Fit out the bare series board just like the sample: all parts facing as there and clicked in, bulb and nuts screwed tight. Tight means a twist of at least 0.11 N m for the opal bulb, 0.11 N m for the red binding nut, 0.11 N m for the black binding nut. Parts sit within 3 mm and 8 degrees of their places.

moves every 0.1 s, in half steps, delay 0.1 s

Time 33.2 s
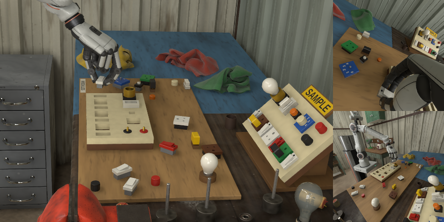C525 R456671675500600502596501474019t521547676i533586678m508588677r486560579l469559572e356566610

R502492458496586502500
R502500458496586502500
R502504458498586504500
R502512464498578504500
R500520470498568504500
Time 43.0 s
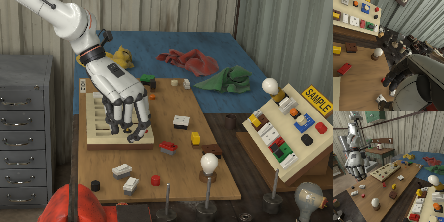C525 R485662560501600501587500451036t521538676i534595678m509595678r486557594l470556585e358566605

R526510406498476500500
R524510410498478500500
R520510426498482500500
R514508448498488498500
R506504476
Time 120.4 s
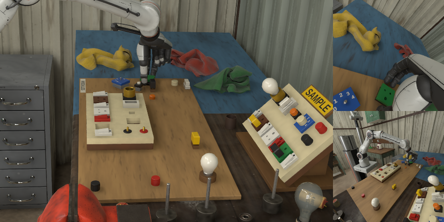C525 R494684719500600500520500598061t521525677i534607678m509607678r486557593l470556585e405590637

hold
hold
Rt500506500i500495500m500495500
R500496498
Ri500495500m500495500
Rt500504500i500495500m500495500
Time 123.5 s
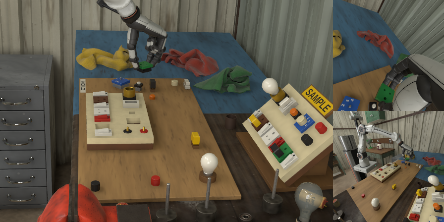C525 R490665702500600501578499562041t521535676i534597678m509597677r485561579l469560573e384574626

R486488450496550500500
R486490452496552500500
R484490450496556500500
R482488444496560500500
R482488432496572500500
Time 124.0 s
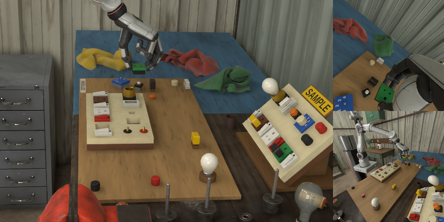C525 R486663689499600502599500516041t521535676i534597678m509597677r485561579l469560573e374570621

R484490424496580500500
R482494418496586500500
R480496414496588502500
R478498414494588504500
R478500414494588504500
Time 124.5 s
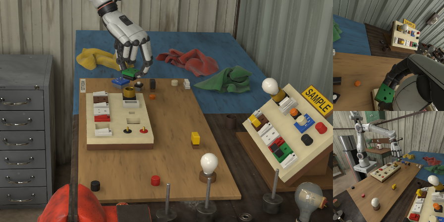C525 R481660668501600503581501442041t521535676i534597678m509597677r485561579l469560573e371569621

R478502416496588504500
R478504416496588504500
R478506416496588504500
R478506418496588504500
R478504416498590504500
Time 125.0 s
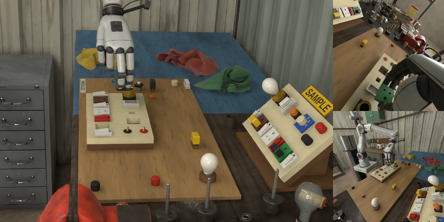C525 R475661645501600502512501401041t521535676i534597678m509597677r485561579l469560573e379572624

R478504416498588504500
R480508414498588504500
R482512414498588504500
R482516414500588504500
R482516416500588504500
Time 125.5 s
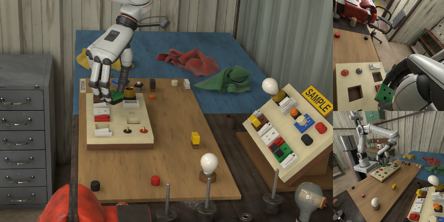C525 R470663623502600500434501425041t521535676i534597678m509597677r485561579l469560573e391576620

R480520418500586504500
R480526424500582502500
R486530450500556502500
R492530476500528502500
R496518492500510500500
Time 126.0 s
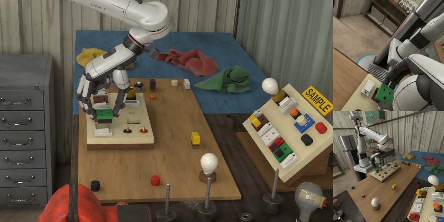C525 R467670605500600500401500483041t521535676i534597678m509597677r485561579l469560573e398579610

hold
hold
R498498500
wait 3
R498500500
hold
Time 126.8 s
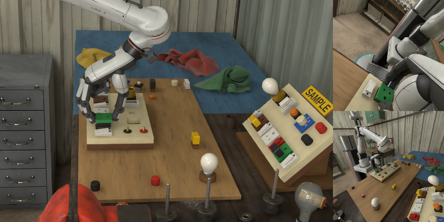C525 R466671604500600500401500485041t521535676i534597678m509597677r485561579l469560573e399579609

hold
R498498500
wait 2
R496502500498500502500
R494504500
R496506500500500502500
R498508500
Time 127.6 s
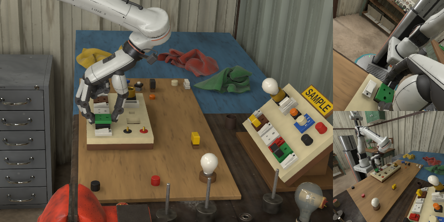C525 R466672605499600499401499485041t521535676i534597678m509597677r485561579l469560573e399579609

R498510500t502518496m499492498
R498510500
R498510500
R498508500
hold
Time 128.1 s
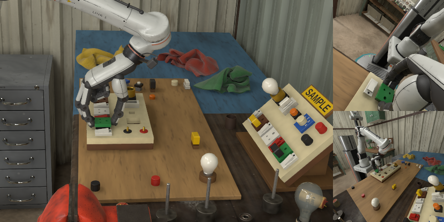C525 R466675605499600499401499485041t521535676i534597678m509597678r485561579l469560573e401580610

hold
Rt502513497i499493498m500494498
Rt501504499i500498499m500498499
Rt500499500i500501500m500501500
Rt500499500i500501500m500501500
Rt500499500i500502500m500502500
Rt500498500i500502500m500502500
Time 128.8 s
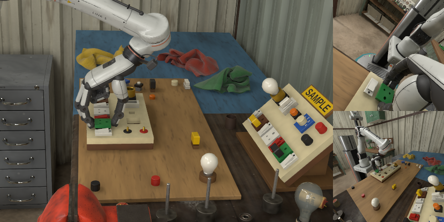C525 R466676605499600500401499485044t521533676i534599678m509598678r485561579l469560573e401580610

Rt500494500i500506500m500506500r500499502l500499502
Rt500492500i500507500m500507500l500500504
Rt500494500m500506500r500497508l501498505
Rr500498505l502497508
Rt500500501r501496506
